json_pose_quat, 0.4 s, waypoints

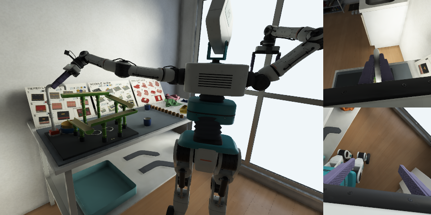R 300 -323 1224, 0 0 -100, 0 -100 0, 128. L -222 887 1117, -66 38 -65, 50 86 0, 15. Base. Camera -975 52 1285, 93 24 -28, 25 -97 3
{"right": {"position": [0.300, -0.323, 1.224], "rotation": [0.000, -1.000, 0.001, 0.000], "gripper": 0.128}, "left": {"position": [-0.222, 0.887, 1.117], "rotation": [0.406, -0.236, -0.876, -0.109], "gripper": 0.015}, "base": [0.000, 0.000, 0.000]}

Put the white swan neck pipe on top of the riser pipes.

{"right": {"position": [0.300, -0.323, 1.225]}, "left": {"position": [-0.222, 0.887, 1.116], "rotation": [0.403, -0.237, -0.877, -0.107], "gripper": 0.027}}
